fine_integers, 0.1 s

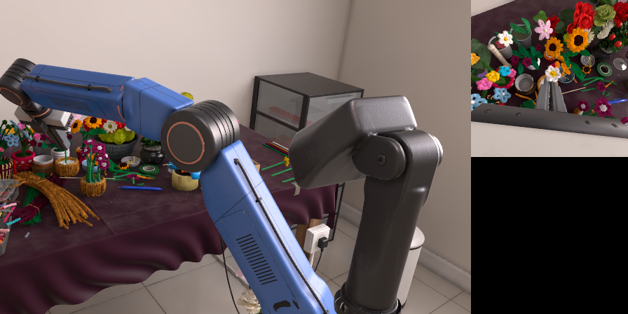R 1134 189 103, 43 -43 -79, -71 -70 -1, 4. Camera -94 532 600, 72 -58 -38, -59 -80 9
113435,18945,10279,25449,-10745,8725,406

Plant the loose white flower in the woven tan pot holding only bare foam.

113627,18812,10156,25447,-10745,8726,39
